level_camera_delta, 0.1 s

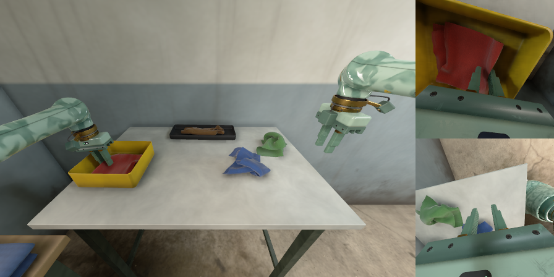R 370 249 362, 0 100 0, 1 0 -100, 30. L -400 366 415, 12 99 0, -99 12 -1, 18. Base. Head 0 32. Camera 1242, 0 52 85, 100 0 0

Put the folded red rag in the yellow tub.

R500500500 L499487500500501506500 B500500500 E499500
